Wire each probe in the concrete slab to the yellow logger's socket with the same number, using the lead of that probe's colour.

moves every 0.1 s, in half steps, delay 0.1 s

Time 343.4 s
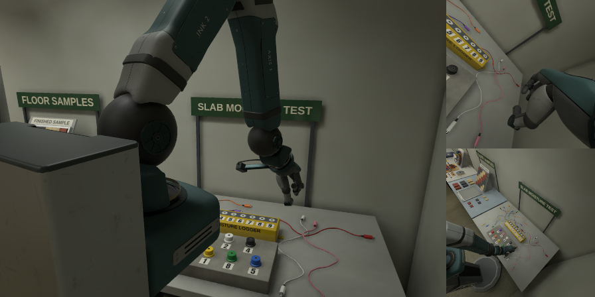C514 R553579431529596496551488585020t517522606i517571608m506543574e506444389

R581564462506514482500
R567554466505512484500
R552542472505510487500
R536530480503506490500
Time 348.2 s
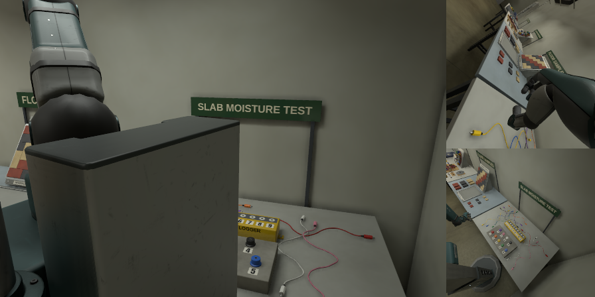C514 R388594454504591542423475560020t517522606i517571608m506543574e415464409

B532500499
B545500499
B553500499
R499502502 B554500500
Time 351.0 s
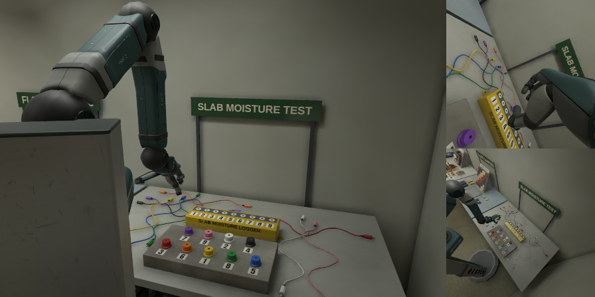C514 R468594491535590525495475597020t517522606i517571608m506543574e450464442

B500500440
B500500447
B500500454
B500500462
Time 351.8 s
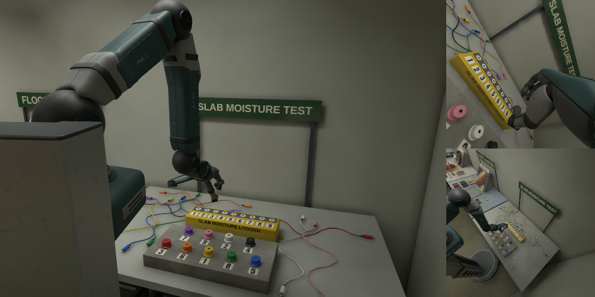C514 R499594479540590516520475595020t517522606i517571608m506543574e471464435

hold
hold
hold
R502500501487498507500
R502500504472496513500
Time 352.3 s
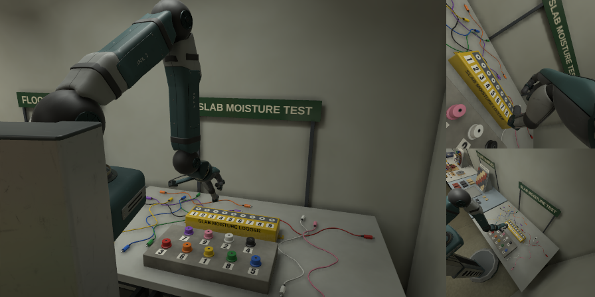C514 R499594478539591514520476595020t517522606i517571608m506543574e471463434

R503498505462494519500
R503498505456494521500
R504498508450492525500
R504500508449490526500
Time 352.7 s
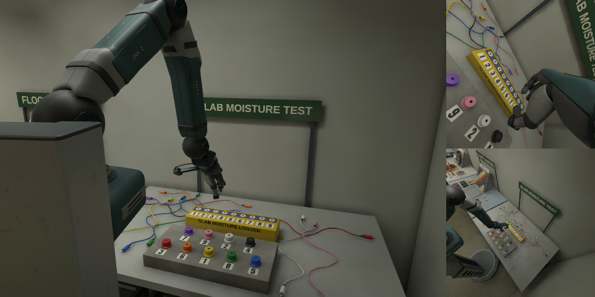C514 R500594479528596492517503598020t517522606i517571608m506543574e469458430

R504500508450490525500
R502500507453490524500
R502500504459490524500
R502502504464492520500
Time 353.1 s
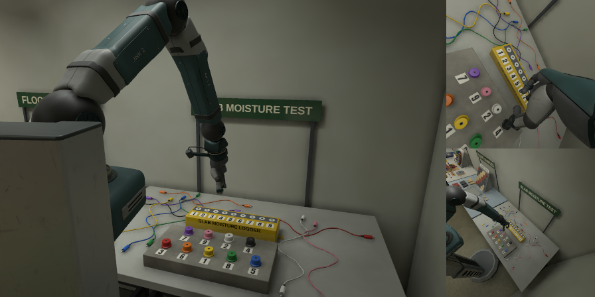C514 R500594479513591460506540592020t517522606i517571608m506543574e469461432

R500502503472494516500
R500500500479498514500
R500500500488500509500
R501500498496500502500
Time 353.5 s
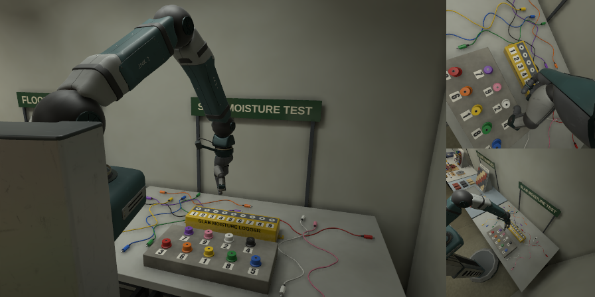C514 R500594479504581441496559581020t517522606i517571608m506543574e472468437

R500500500
hold
R498500499500502500500
R499500494503516500500
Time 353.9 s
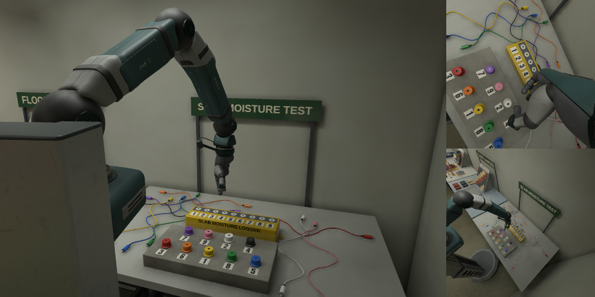C514 R500594479504580440495560580020t517522606i517571608m506543574e472469437

R496500489505532497500
R494500482508546496500
R492500478508554496500
R490498477510560497500
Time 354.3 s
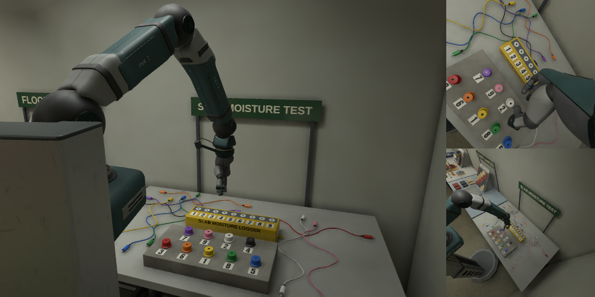C514 R499594477492582443513557581020t517522606i517571608m506543574e472466435

R490500474508562499500
R488500473510562500500
R488500473510560500500
R488500473510560500500
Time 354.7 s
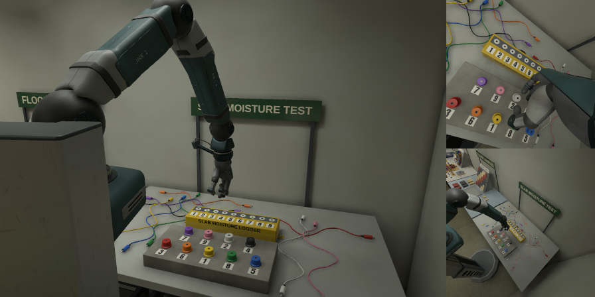C514 R495594472470585457549552570020t517522606i517571608m506543574e472461431

R487500472512560501500
R487500472512562501500
R488500473513560503500
R485500473512558504500
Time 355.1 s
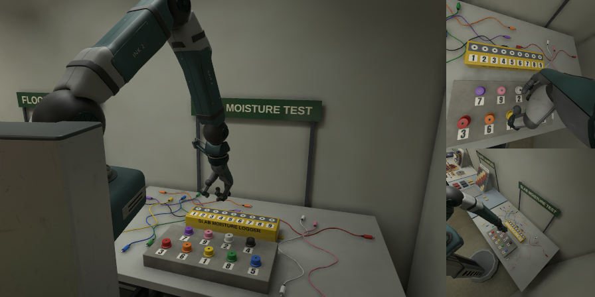C514 R492594467455588482575547546020t517522606i517571608m506543574e471457427

R487500475512556504500
R489502476512552504500
R490502480512544504500
R493500487510534503500
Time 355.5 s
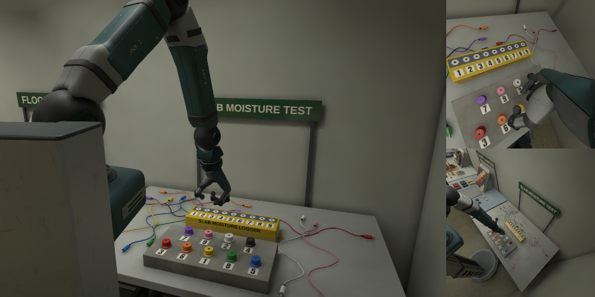C514 R489594463451587510587547516020t517522606i517571608m506543574e471454424

R496500492509524502500
R498500496504512501500
hold
R500500500500500500500
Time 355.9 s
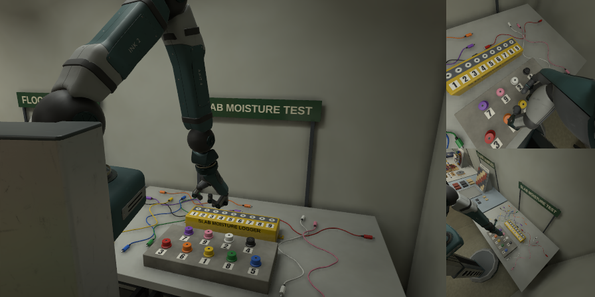C514 R488594462454585525588547502020t517522606i517571608m506543574e470453423

hold
R497498500500498500500t500501500i500499500
R487486500502486494500t500503500i500496499m500500499
R475474503504472488500t500502500i500498500m500501500
R458480505505456484500t501504499i501495498m500500499
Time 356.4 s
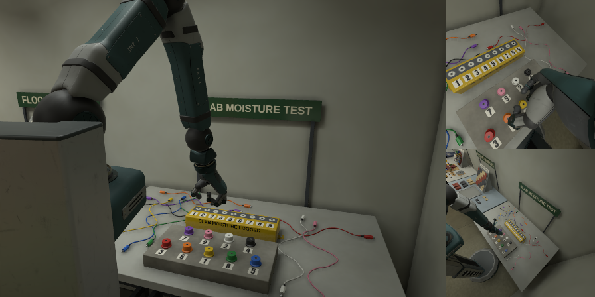C514 R486592462455587522589544512017t517524606i517569607m506544574e468450421

R442496506506446479500t500501500i500501500m500500501
R434510509504440478500i500501500
R431518510504440478500
R429524510504440478500
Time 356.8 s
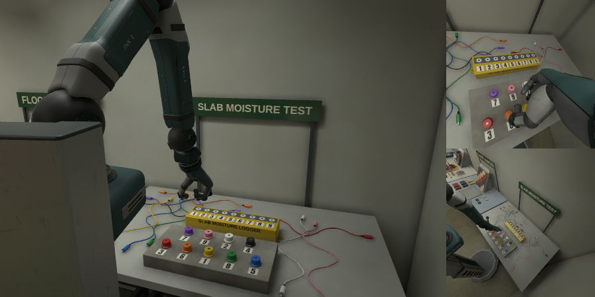C514 R475592462462592509584530546016t517525606i517569607m506543575e463450423

R429526510504440478500
R427528509503440477500
R429528510504440478500
R428528507506440477500
